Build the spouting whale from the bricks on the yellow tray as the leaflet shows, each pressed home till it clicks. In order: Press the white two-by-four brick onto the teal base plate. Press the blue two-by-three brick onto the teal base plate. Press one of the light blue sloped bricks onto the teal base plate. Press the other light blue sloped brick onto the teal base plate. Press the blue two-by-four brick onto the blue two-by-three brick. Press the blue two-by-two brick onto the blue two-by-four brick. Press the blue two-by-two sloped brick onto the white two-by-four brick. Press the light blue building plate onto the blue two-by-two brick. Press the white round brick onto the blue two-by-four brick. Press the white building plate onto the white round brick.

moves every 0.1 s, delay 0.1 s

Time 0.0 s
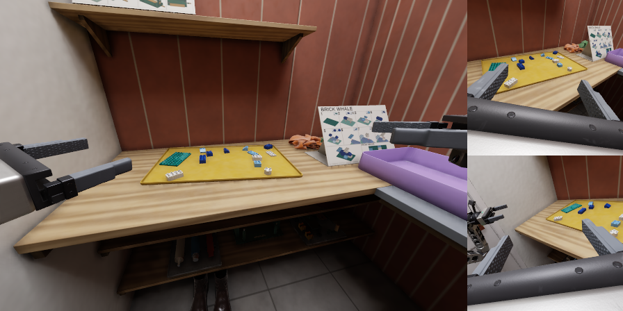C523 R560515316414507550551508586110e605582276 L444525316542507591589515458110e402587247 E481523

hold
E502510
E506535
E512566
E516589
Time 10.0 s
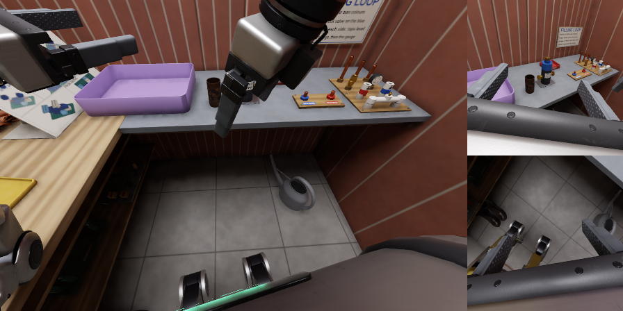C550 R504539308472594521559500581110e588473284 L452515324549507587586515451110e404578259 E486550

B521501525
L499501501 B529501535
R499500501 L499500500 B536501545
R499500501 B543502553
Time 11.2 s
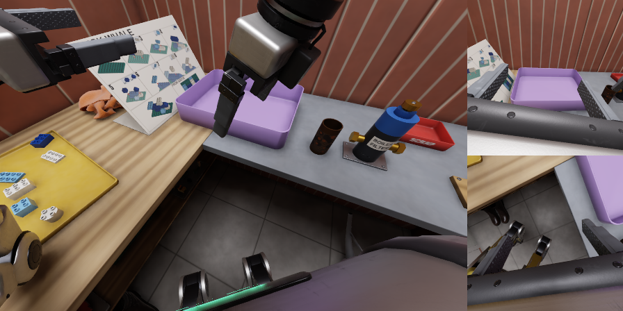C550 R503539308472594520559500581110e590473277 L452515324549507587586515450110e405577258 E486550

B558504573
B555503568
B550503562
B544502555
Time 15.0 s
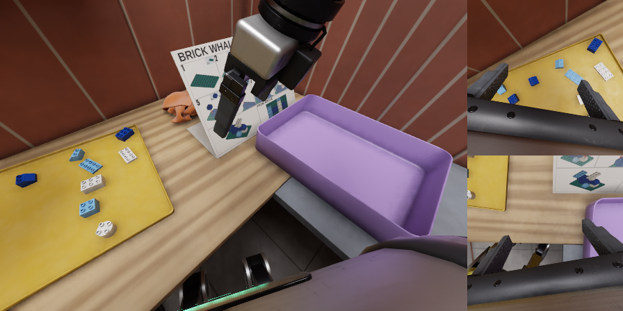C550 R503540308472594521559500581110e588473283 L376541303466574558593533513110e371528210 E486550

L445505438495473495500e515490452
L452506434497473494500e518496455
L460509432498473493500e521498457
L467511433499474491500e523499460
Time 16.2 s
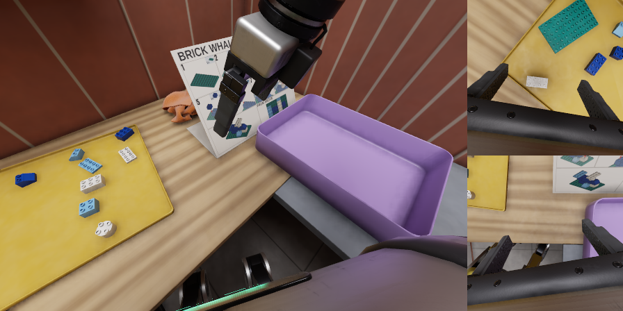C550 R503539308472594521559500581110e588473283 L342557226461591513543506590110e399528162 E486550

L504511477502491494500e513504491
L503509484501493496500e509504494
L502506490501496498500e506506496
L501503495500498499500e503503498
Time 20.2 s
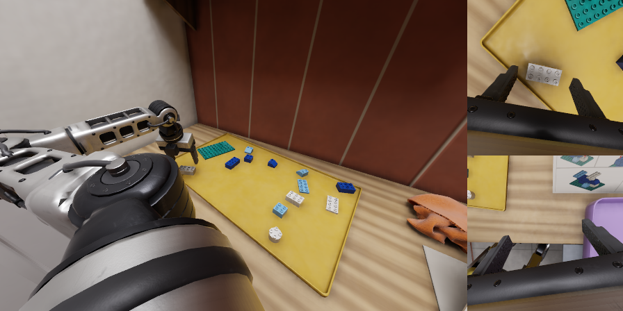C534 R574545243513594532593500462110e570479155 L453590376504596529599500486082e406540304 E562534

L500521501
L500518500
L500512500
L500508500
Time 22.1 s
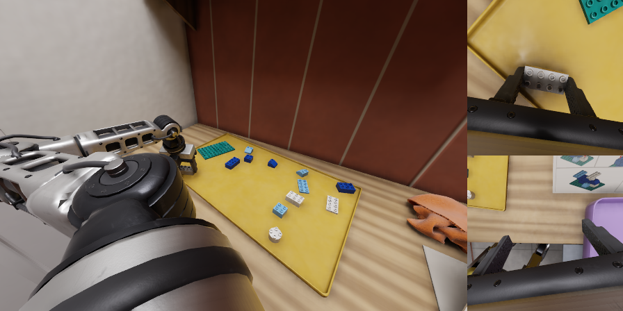C534 R574545243513594532593500462110e570479155 L453600376504596529599500485062e406542304 E562534

L511481517500491500500
L520488531500485500500e518498540
L525494538500482501500e524499546
L527497540500483500500e529498546
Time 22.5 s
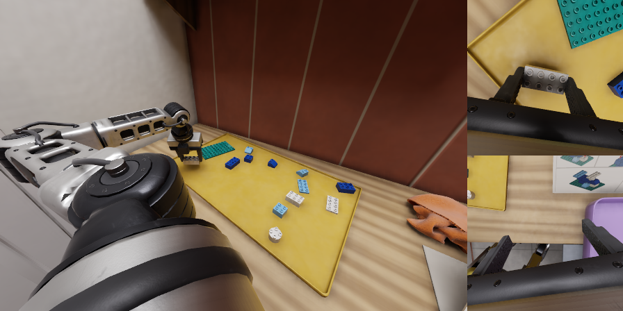C534 R574545243513594532593500462110e570479155 L459593385500596529600500502062e410540313 E562534

L527498540500484500500e533496544
L527500540500484500500
L527501540501484500500
L527502539501484500500
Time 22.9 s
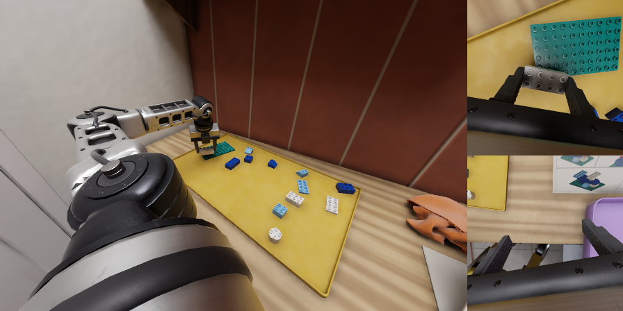C534 R574545243513594532593500462110e571479155 L471593403492596527596500527062e424539333 E562534

L525503538501485500500
L523504535501486500500
L518504528500488500500
L513504519500490500500
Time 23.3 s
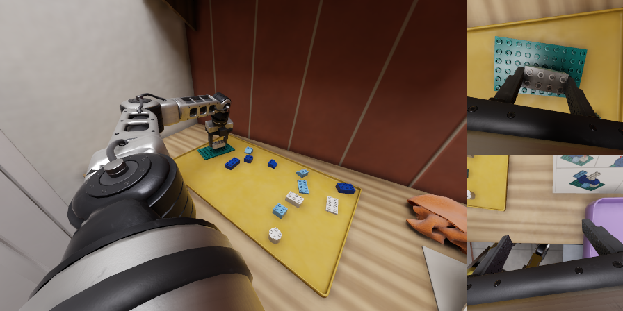C534 R574545243513594532593500462110e571479155 L482594419486596525588500548062e444535346 E562534

L507503510
hold
L499500500
hold
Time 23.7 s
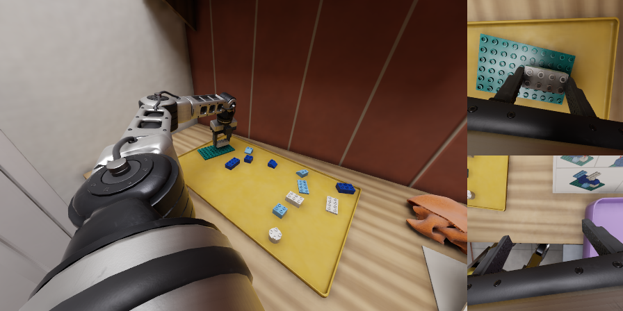C534 R574545243513594532593500462110e571479155 L484595423485596524584500554062e453534350 E562534

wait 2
L500504500
L501508499
L501508499
L501505500
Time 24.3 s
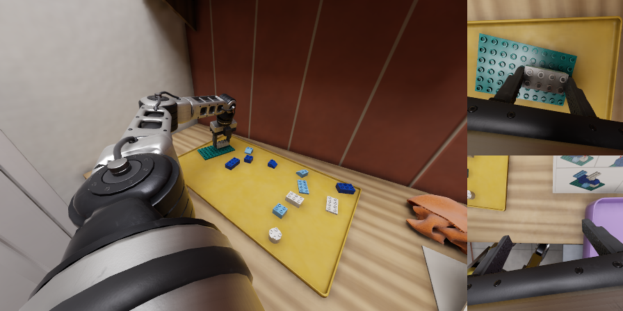C534 R574545243513594532593500462110e571479155 L484597422484596524584500554062e453534350 E562534

L500503501
L499502501
L499501500
L499501498
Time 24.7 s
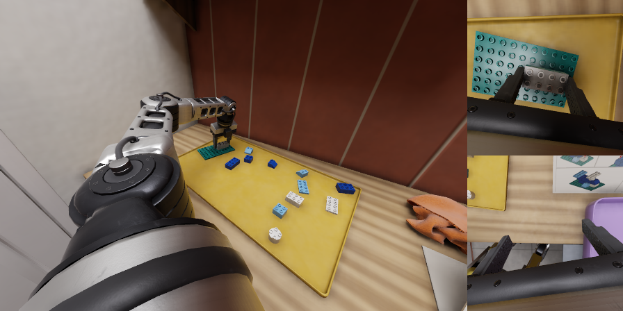C534 R574546243513594532593500462110e571479155 L484599423485596524584500554062e453535350 E562534

L500501499
L501501500
L501502501
L500503501
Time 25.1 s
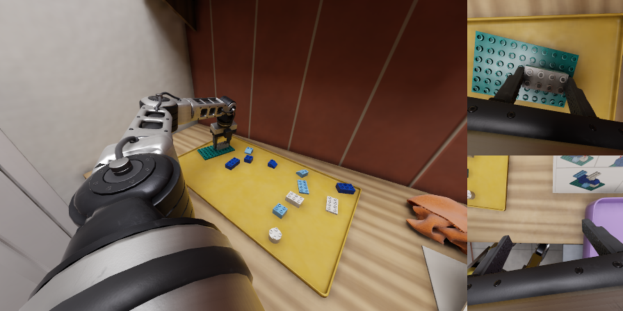C534 R574546243513594532593500462110e571479155 L484599422485596525584500554062e453535350 E562534

L500507501
L500511500
L500514500
L500515500
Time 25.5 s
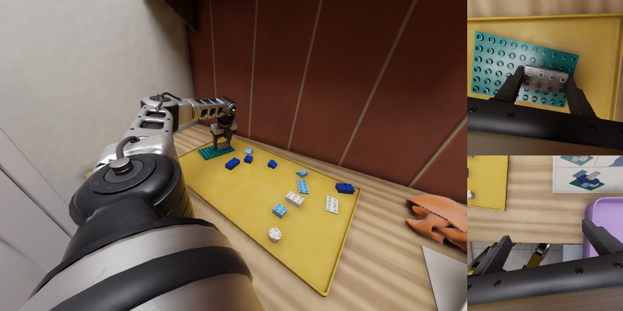C534 R574546243513594532593500462110e571479156 L485599423484595525584499554062e453535351 E562534

L500514500
L500513500
L500507500
L500502500
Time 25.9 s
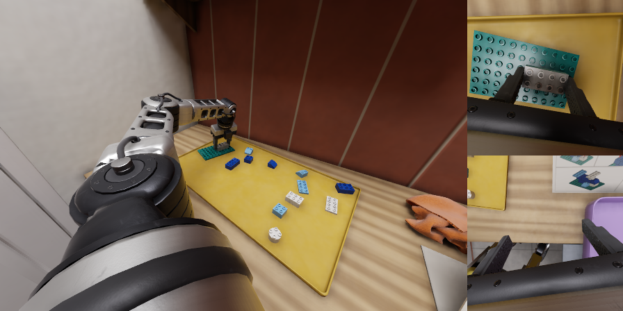C534 R574546243513594532593500462110e571479156 L485600423484595526584499554062e453535351 E562534

L500501500
L500501500499500500500
hold
hold
L500501500499500500514
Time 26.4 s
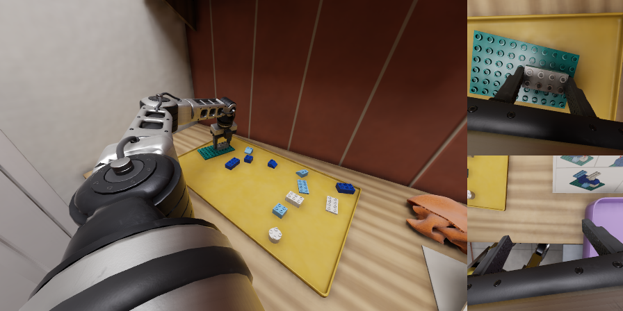C534 R574545243513594532593500462110e571479155 L485599422485596525584499554062e453535350 E562534

hold
hold
hold
L500494499
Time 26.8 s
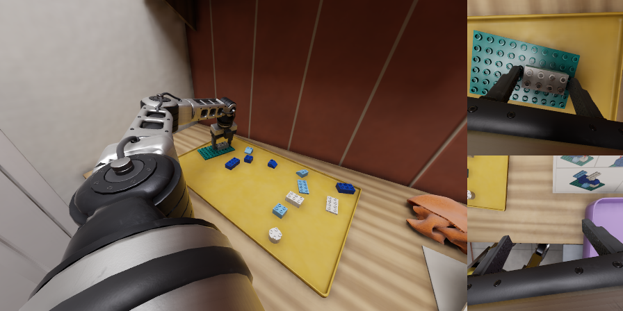C534 R574545243513594532593500462110e571479155 L484600422485596524584500554076e453535350 E562534

L502483499500502500500
L511478495500509500500
L525479487501520500500
L536483480501528500474
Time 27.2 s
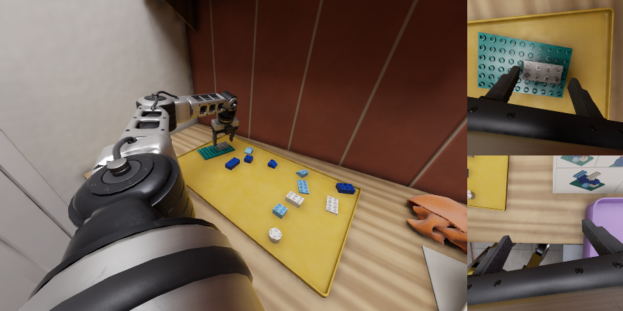C534 R574545243513594532593500462110e571479155 L488593421487596526589500545076e452534350 E562534

L542487475501529501500
L546490473501528500500
L547493473500527500500
L547495473500526500500
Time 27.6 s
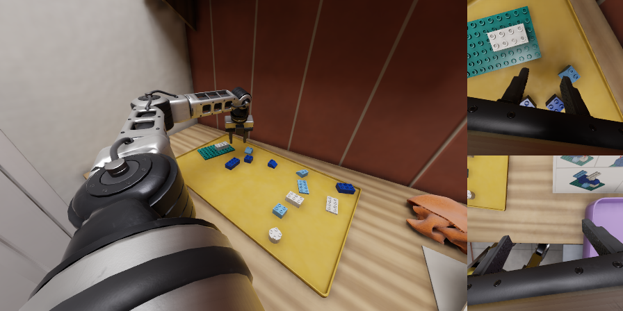C534 R574545243513594532593500462110e571479155 L509587408500595531600500498050e451534349 E562534

L547496472500525500500
L546497472500524500500
L546497472500524499500
Re500501500 L547498471500524499500e520495505
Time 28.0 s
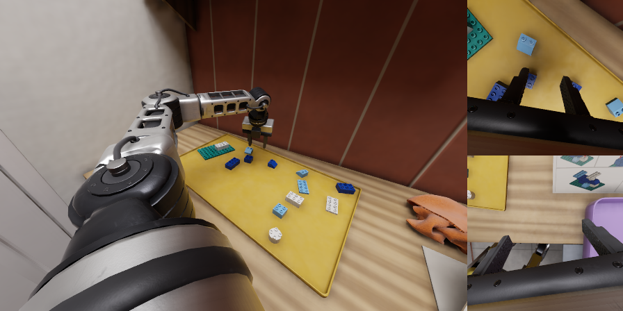C534 R574545243513594532593500462110e571479155 L530585396512595529592500461050e457533351 E562534

L547499471501524500500e524495505
L547499472501524499500e525495504
L546501471500523499500
L546501471500523499500
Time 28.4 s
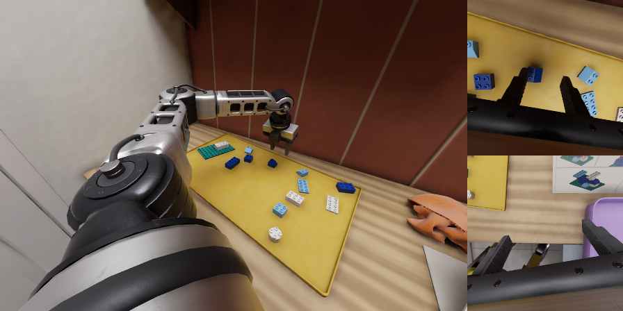C534 R574545243513594532593500462110e570479155 L548584385521595524575500434050e465530353 E562534

L546502471500524500500
L546502471500524499500
L545502471500524499500
L545503471500525499500
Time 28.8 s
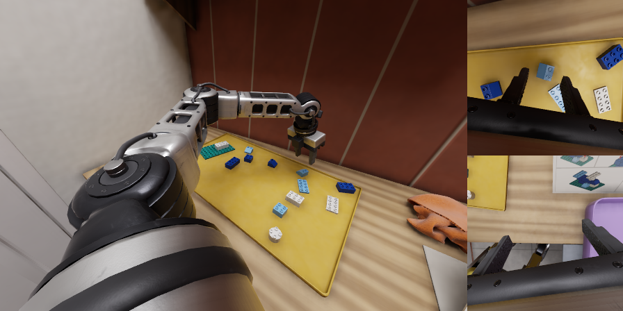C534 R574545243513594532593500462110e570479155 L568585372529595515546500411050e479530354 E562534

L545504470500525499500
L544505470501526499500
L543506472501526499500
L537506476500523499500e535504488
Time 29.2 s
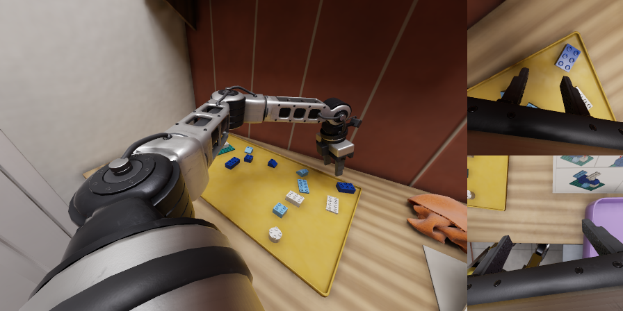C534 R574545243513594532593500462110e570479155 L588587359533594503509500400050e496531351 E562534

L527505482500519499500e527501489
L516504489500512499500e516502493
L506502495500505499500
L501500499
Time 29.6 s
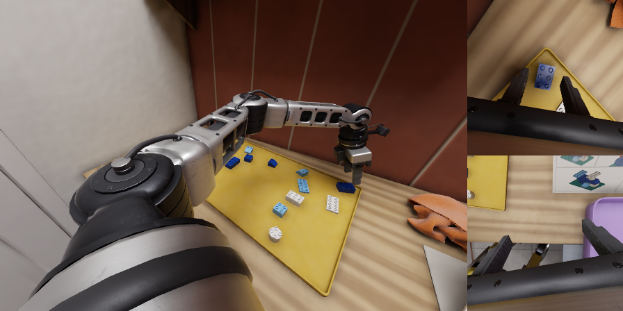C534 R574545243513594532593500462110e570479155 L599589352534594495485500401050e508532346 E562534

L500500501500500500500
hold
hold
L497510498
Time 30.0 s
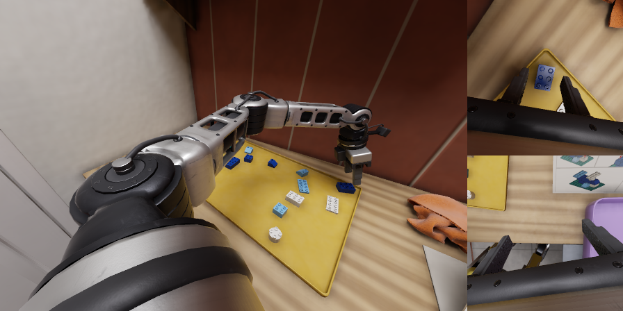C534 R574545243513594532593500462110e570479155 L599589352534594495484500401050e509533346 E562534

L496520497
L497522499
L499519500
L500513500
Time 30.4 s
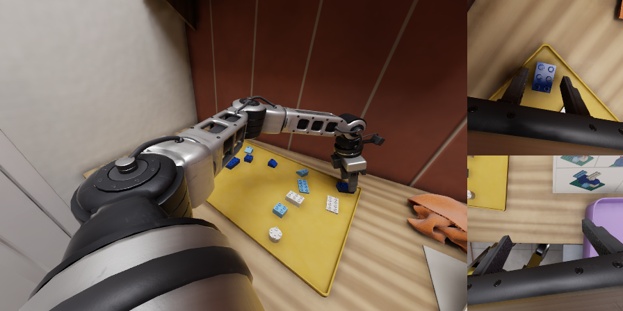C534 R574545243513594532593500462110e570479155 L597597351534594495484500401050e508535347 E562534

L500508500
L500504501
L500502500
hold
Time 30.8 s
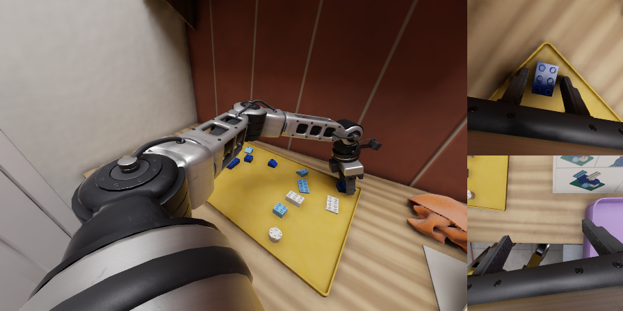C534 R574545243513594532593500462110e570479155 L597600351534594495484500401050e508537346 E562534

L500500500500500500460
L500500500500500500460
L500500500500500500460
L500500500500500500490
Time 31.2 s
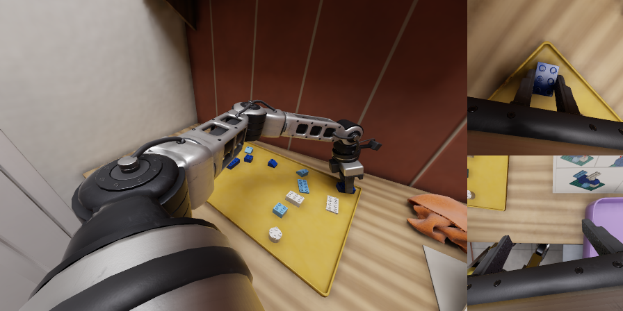C534 R574545243513594532593500462110e570479155 L598600351534594495484500401030e508537346 E562534

L500500500500500500490
L500500500500500500490
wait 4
L500488500
L500474500
L500460500
L499453500
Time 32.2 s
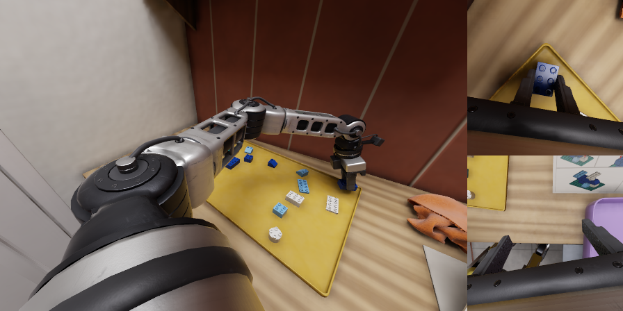C534 R574545243513594532593500462110e570479155 L598595351534594495484500401030e508535347 E562534

L493451503500498500500
L485455508500496500500
L474462514500494500500
L465471518499492501500
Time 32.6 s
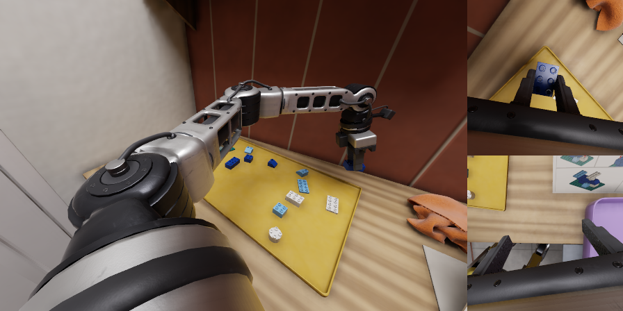C534 R574545243513594532593500462110e570479155 L594574353534594496487501401030e504527348 E562534

L459479521499492501500
L456485523500492500500
L454490524500492500500e456497506
L454494524500493500500e459501504
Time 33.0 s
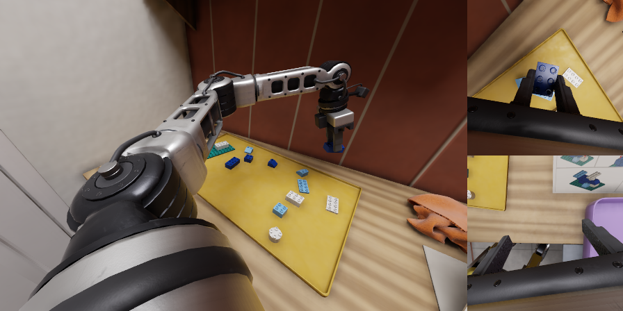C534 R574545243513594532593500462110e570479155 L577564362534594500500500400030e488524352 E562534

L454497523500493501500e461506502
L453500524500493501500e460506499
L453502524500493500500
L454504524500493500500
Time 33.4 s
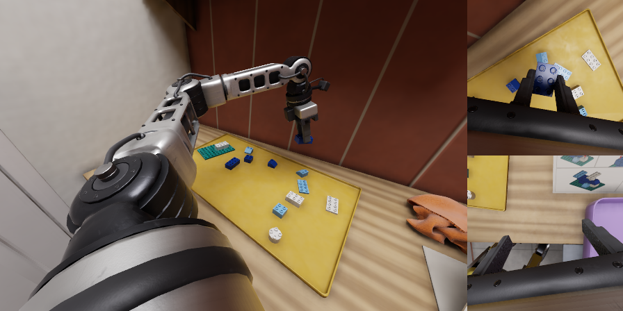C534 R574545243513594532593500462110e571479155 L556562372534594504511500401030e469526353 E562534

L454505524500493500500
L454507524500493501500
L454509523500494501500
L454510523500494500500
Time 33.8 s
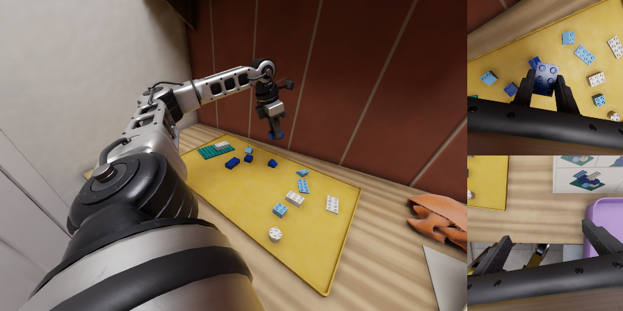C534 R574545243513594532593500462110e571479155 L536565383534594507521500402030e453530350 E562534

L454511524500493500500
L455512524500493500500
L456514523500493500500
L455515523500493500500
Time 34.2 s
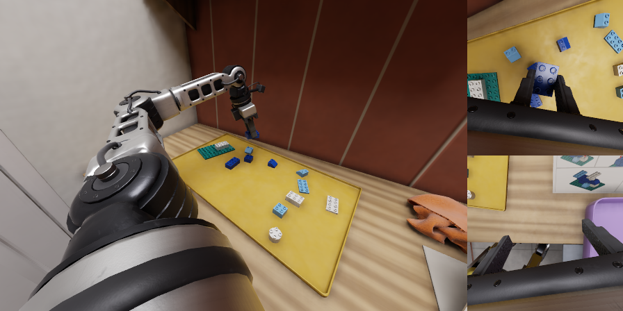C534 R574545243513594532593500462110e571479155 L516569393533594510531500405030e441534345 E562534

L455517522500493501500
L456519522500493501500e487508490
L458521522500493500500
L459522522501493500500
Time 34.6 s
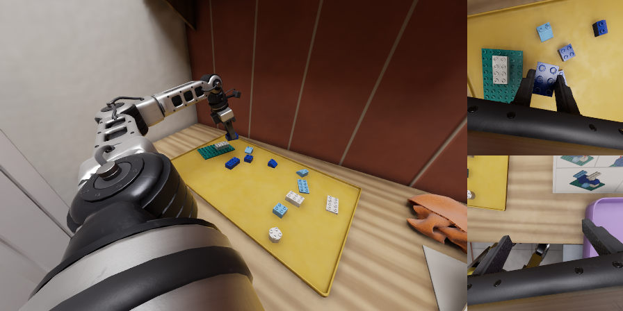C534 R574545243513594532593500462110e570479155 L496577403531594514541500409030e434537341 E562534

L460524520501493500500
L464524518500493500500
L471521514500494500500
L481517510500496501500
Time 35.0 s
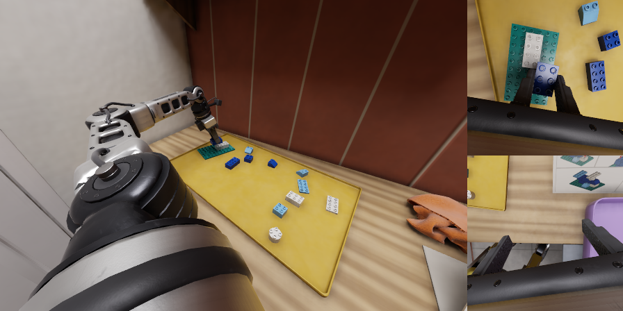C534 R574545243513594532593500462110e571479155 L477588412530594517551499414030e430538338 E562534

L490509505500498501500
hold
hold
hold
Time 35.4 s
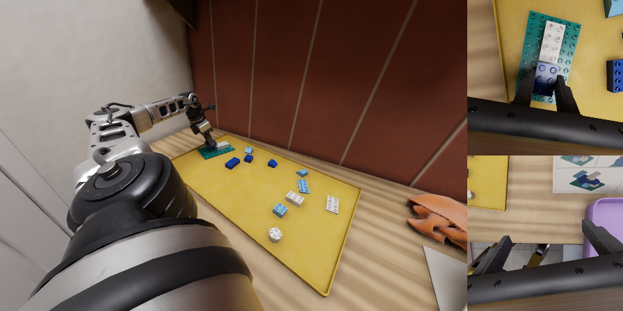C534 R574545243513594532593500462110e570479155 L473592414529594518554500416030e430538338 E562534

L501505500500499500500
L501510500
L501512500
L501511500
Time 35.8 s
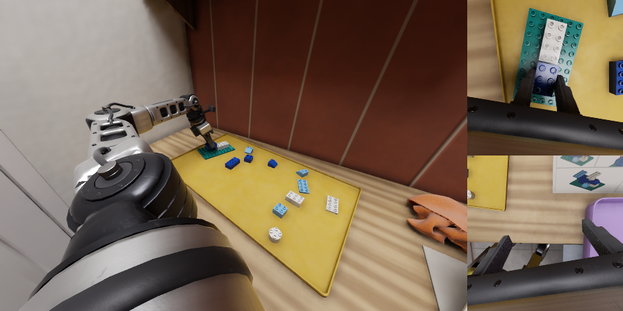C534 R574545243513594532593500462110e570479155 L473595414528594518554500416030e430538338 E562534

L501509500
L500505500
L500502500
L500501499
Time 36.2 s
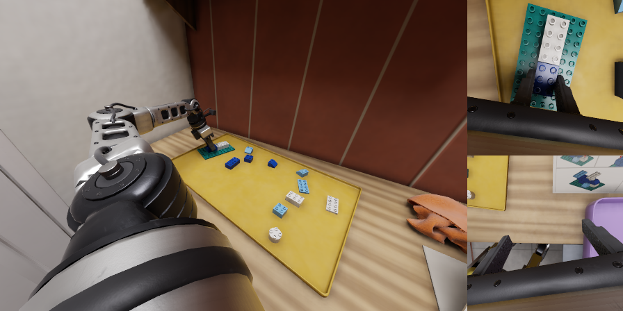C534 R574545243513594532593500462110e571479155 L474598414529594518554500416030e430538338 E562534

L501501500
L501501501
L500501501
L498501501e500505499
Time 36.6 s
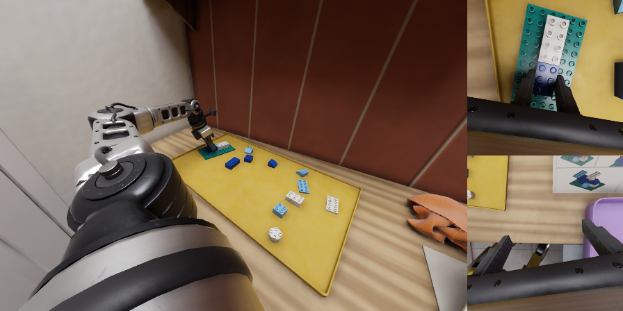C534 R574545243513594532593500462110e570479155 L474598414529594518554500416030e431538338 E562534

L498502500e498504497
L500503499
L500506499
L500510500
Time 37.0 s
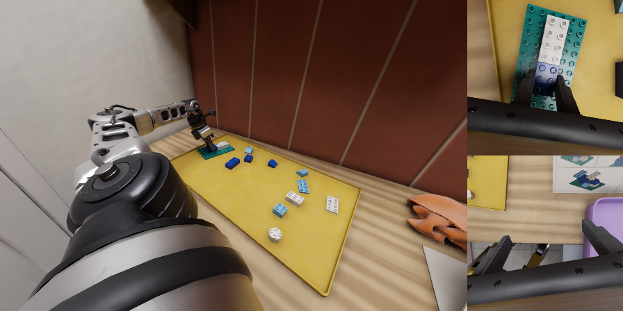C534 R574545243513594532593500462110e571479155 L474598415529594519554500416030e430539338 E562534

L500513500
L500513500
L500513500
L500512500
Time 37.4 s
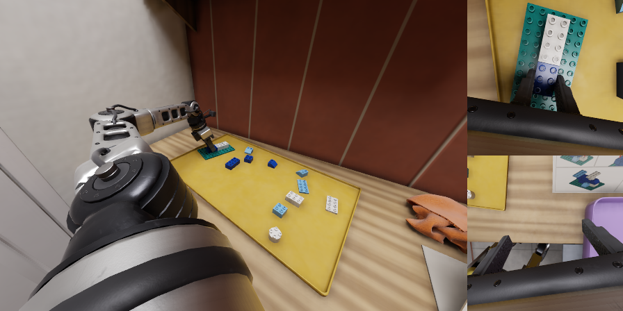C534 R574545243513594532593500462110e571479156 L474599415529594519554500416030e431539339 E562534

L500507500
L499502500
L500501500499500501500
hold
hold
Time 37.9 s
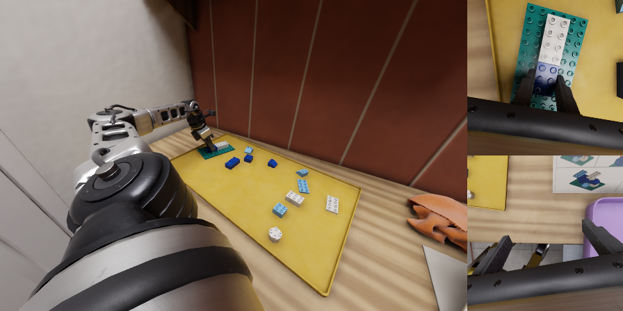C534 R574545243513594532593500462110e571479155 L474599415529594519554500416030e430539338 E562534

hold
L500501500500500501514
hold
hold
L500500500
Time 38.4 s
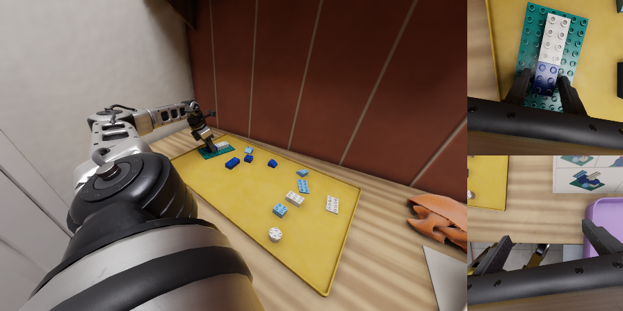C534 R574545243513594532593500462110e570479155 L473599414529594519555501416044e430539338 E562534

L501494499499499500500
L502483499499498500500
L511476496500492500500
L526475490501483499500
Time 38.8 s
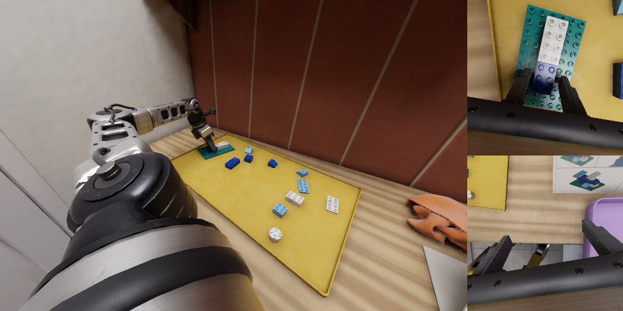C534 R574545243513594532593500462110e570479155 L474596414528594519556500417044e430539338 E562534

L537479485500478499506
L542484483500477500500e507500505
L546489482500478500500
L547492481500479499500
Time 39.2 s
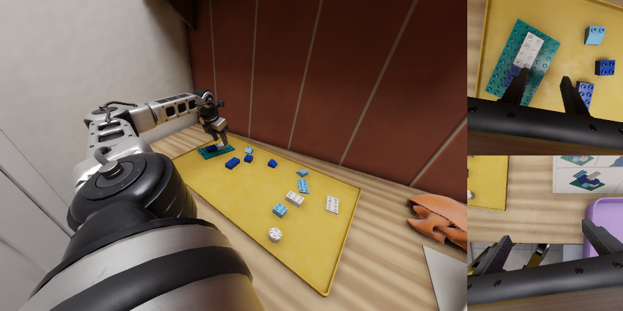C534 R574545243513594532593500462110e571479155 L488586409522594527577501437050e430538338 E562534

L546495480500479499500
L546496480500479499500
L546498481500480499500
L546499480500481500500
